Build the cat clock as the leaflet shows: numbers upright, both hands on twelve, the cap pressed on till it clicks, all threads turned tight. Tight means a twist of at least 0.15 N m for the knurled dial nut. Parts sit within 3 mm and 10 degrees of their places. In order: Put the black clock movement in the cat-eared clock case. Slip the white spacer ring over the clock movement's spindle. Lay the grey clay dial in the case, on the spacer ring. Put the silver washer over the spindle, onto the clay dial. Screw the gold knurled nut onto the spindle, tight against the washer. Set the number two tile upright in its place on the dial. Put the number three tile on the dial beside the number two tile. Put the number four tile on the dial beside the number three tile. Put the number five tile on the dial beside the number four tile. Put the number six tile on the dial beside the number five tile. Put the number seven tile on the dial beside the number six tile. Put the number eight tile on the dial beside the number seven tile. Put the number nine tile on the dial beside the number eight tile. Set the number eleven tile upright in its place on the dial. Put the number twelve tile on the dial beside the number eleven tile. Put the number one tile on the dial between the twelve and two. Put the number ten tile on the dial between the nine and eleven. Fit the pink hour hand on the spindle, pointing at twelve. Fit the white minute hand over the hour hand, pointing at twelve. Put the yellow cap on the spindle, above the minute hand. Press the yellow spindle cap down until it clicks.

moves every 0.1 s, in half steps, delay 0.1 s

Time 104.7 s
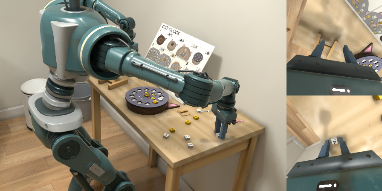C528 R585680513500600500471500596031e544600455 L487659632500600500584500445060e426582669

R500500500500500500479
hold
hold
hold
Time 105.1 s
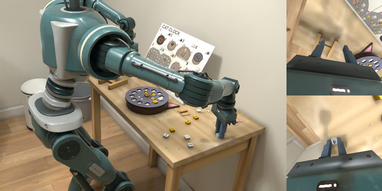C528 R585680513500600500471500596018e544600455 L487659632500600500584500445060e426582669

hold
hold
R500500500500500500493
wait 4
R489484506
R473470516500498500500
R442464534500494500500
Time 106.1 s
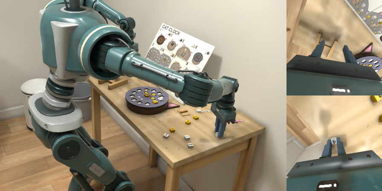C528 R584678514500600500471500596017e544599455 L487659632500600500584500445060e426582669

R416466550500492500500
R402472559500490500500
R396476562500490500500e512492520
R394480562498488502500
